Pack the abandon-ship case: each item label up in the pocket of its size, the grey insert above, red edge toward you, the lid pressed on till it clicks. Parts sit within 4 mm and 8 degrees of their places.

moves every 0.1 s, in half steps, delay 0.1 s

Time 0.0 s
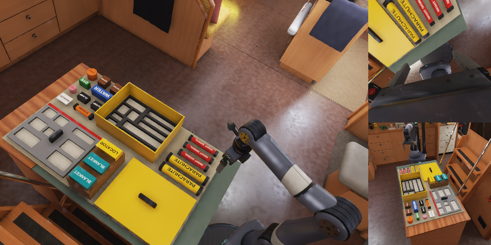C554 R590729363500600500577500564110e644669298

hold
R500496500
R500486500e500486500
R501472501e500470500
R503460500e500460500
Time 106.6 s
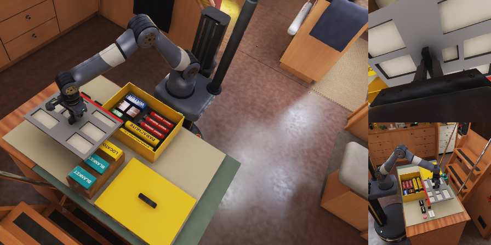C554 R433758416500600500415500553016e494661456

R603496532
R603494532
R603496532
R599496531
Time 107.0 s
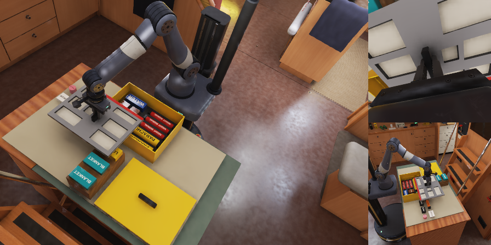C554 R455758423500600500415500553016e508649462

R599496531
R601496532
R601498532
R599498531
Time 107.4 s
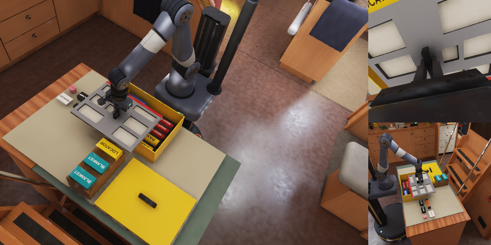C554 R478758430500600500415499553016e522641469

R595498529
R585500526
R563502520
R537502512
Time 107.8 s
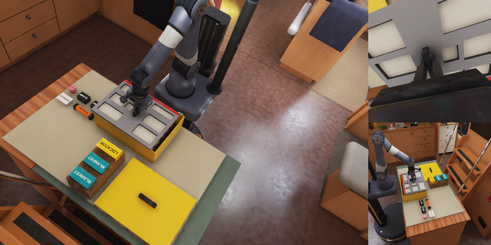C554 R498758436500600500415499553016e534637477

R516500506
R504498501
hold
hold
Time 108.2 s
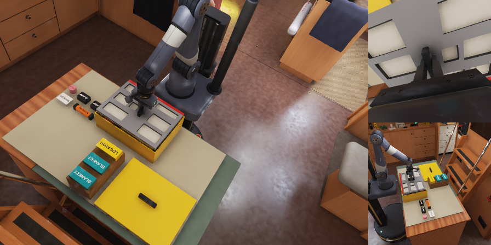C554 R501759437500600501415500553016e537636478

hold
hold
R499498501
R496498502
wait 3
R500500500
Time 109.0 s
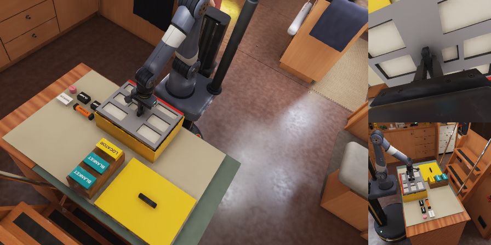C554 R501759437500600501415500553016e536636478

R501504501
R503508500499498499500
R501508501
R499508501500500500500
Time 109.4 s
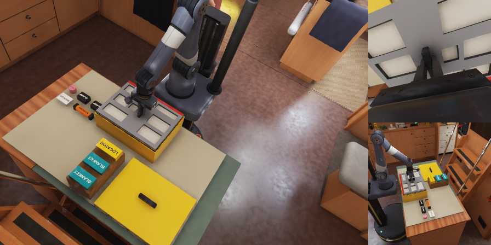C554 R501760436500600500415500553016e535636477

R499508501
R500508500
R501508501
R501508501
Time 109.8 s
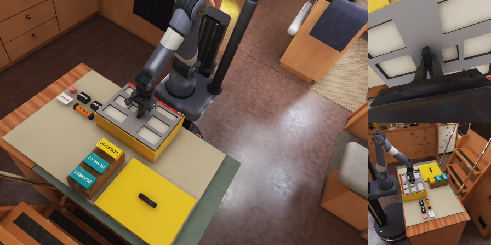C554 R501763436501600500415500553016e534637475

R500508500
R499508501
R499508501
R500508500
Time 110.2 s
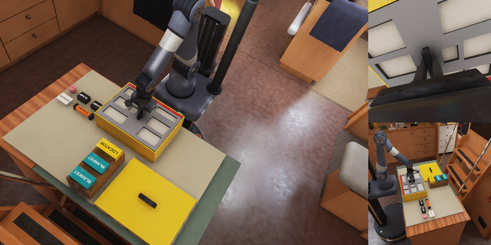C554 R501766437501600500415500553016e532638473

R500506500
R500508503
R500508503
R500508500
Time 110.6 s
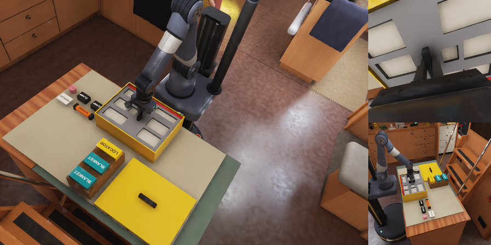C554 R501768437500600500415500553016e531638471

R500508500
R500508503
R500508503
R500508500
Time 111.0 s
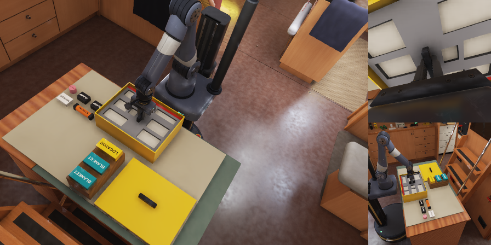C554 R501770436500600500415500553016e529639469

R500508500
R499508501
R500508503
R501508501
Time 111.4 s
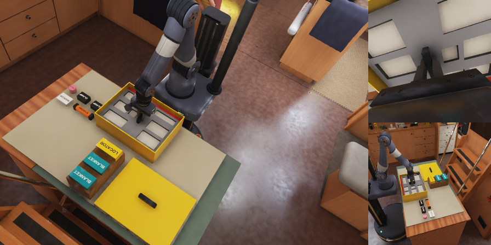C554 R501773436500600500415500553016e527640467

R500508500
R500506500
R499504501
hold
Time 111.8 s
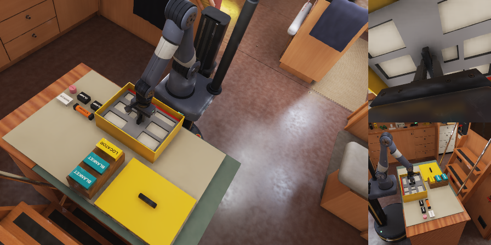C554 R501775436500600500415500553016e525641465

hold
hold
R501498501500500500510
R501500501500500500508
hold
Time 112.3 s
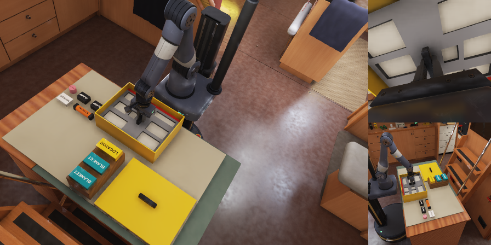C554 R501776436500600500415500553016e525641465

hold
hold
hold
R499478501
R497456500500502500500
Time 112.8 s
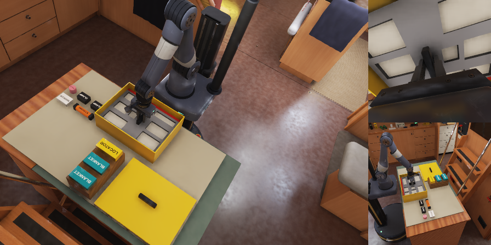C554 R501775437501600500415500553024e525641465

R492442503500508500500
R485440505500516500500
R466452507500524500500
R448468510500530500518
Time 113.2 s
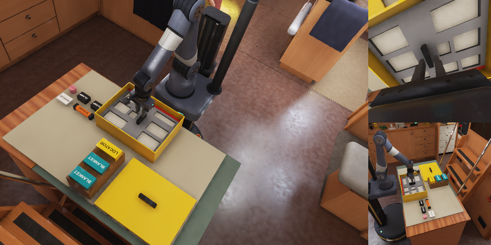C554 R498763437500600500420500560024e532637474

R438480511500534500500
R438486511501534499500
R438492511501534499500
R434496513500534500500
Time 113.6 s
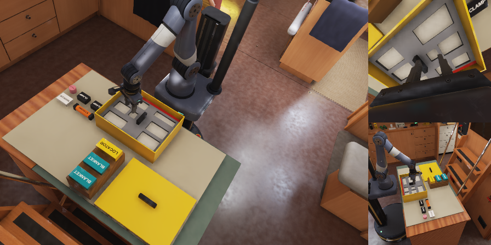C554 R485759439501600500438501578042e529638476

R434498513501534501500
R435500512501534501500
R438502511500532500500
R437504513499534501500
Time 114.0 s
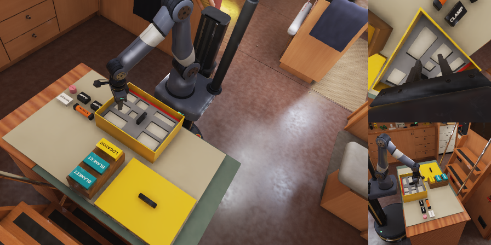C554 R470759442501600500460500592042e521640474

R435508512500534503500
R435510512501532501500
R437512513500534500500
R438514511500534500500
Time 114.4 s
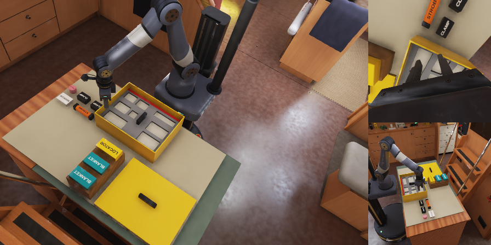C554 R456761445501600500485500599042e512644473

R438518511501534501500
R441520511501534501500
R444524511499534501500
R445528510499532501500
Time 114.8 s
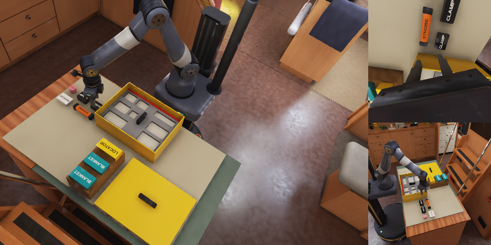C554 R443765447501600500512499599042e502649471

R447534511500534500500
R451540509501534501500
R459548509501534501500
R471552506500532500500
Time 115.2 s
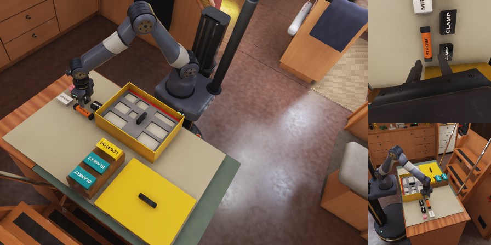C554 R431773449501600501537499593042e491657470

R483546504499526501500
R493532502500518503500
R499516501
R500504500500502500500
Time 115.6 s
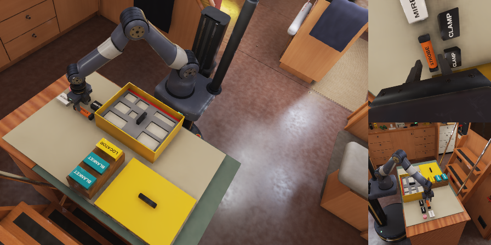C554 R428782450501600501553499585042e484664469

hold
R501498501
hold
hold
R503498500
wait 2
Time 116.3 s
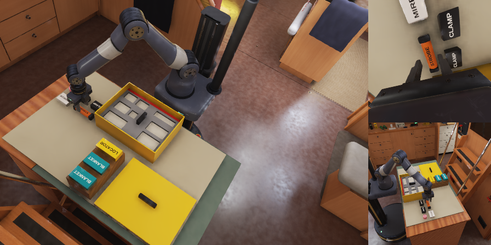C554 R428783450501600500553499585042e484664469

hold
R503512503
R503528503
R501536501
R500536500
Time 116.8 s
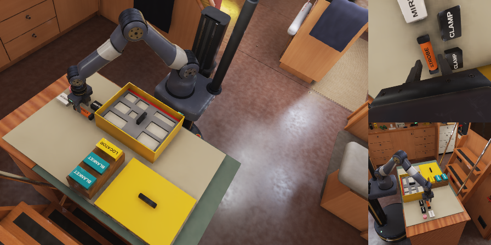C554 R428786450501600500553499585042e483666468

R501526501
R501518501500500500479
R501508501
hold
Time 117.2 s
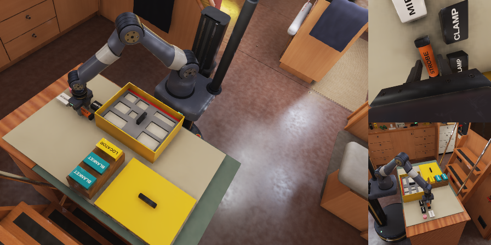C554 R428792450501600501553499585036e480669467

R503500500
hold
hold
R501480501
R501454501
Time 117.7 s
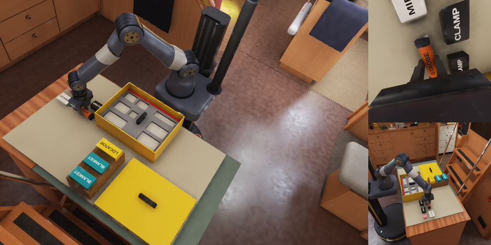C554 R428792450501600501553499585027e480669467

R504424501
R510406501
R518400501
R531404499
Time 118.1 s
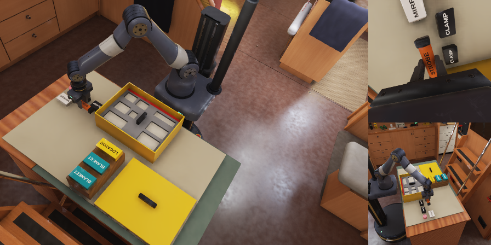C554 R429775450501600500553499585027e487661470

R549422496
R566448495
R582474496
R597490494
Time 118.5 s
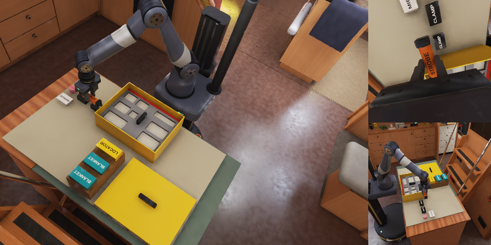C554 R439761449501600501553499585027e500650473

R603498494
R606498494
R606498494
R606498494
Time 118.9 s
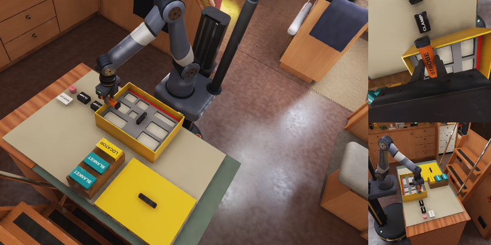C554 R464760447501600501553499585027e515642474

R603498494
R603500494
R605500495
R603500494
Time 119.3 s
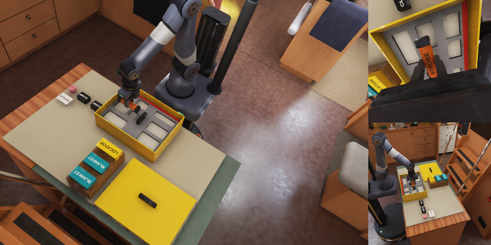C554 R487760446500600501553499585027e529637478

R604502492
R602506492
R602512492
R600518494
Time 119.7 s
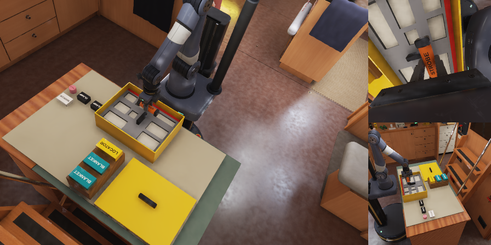C554 R507761444500600501553499585027e540635483

R590530493
R578540495
R548538495
R520530496
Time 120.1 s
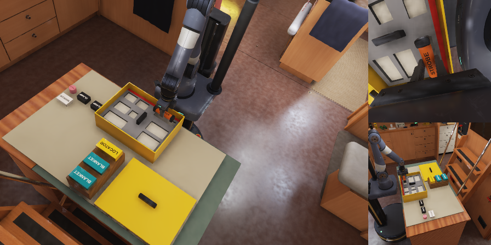C554 R528768443500600501553499585027e543635481

R506518500
hold
hold
hold
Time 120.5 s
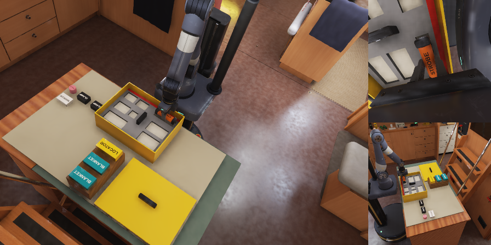C554 R530771443501600501553499585027e541636476

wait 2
R497500500
hold
R499500499
hold
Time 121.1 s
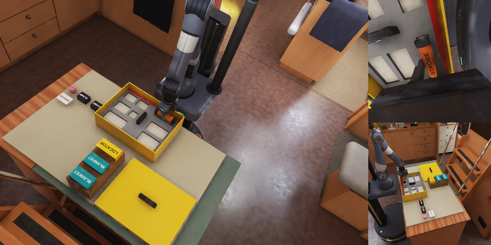C554 R529772443501600501553499585027e541636475

hold
hold
R499504501
R499508501
R499510501
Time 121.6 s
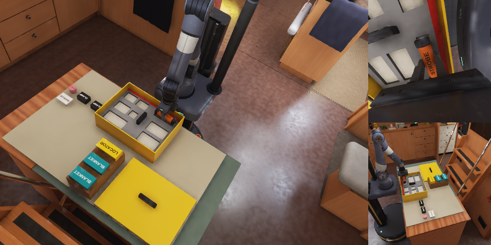C554 R529772443501600501553499585027e541636474

R499510501
R499510501
R500508500
R500508500
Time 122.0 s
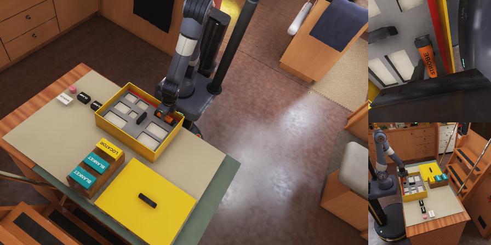C554 R529775443501600501553499585027e540637471

R499510501
R499506501
hold
hold
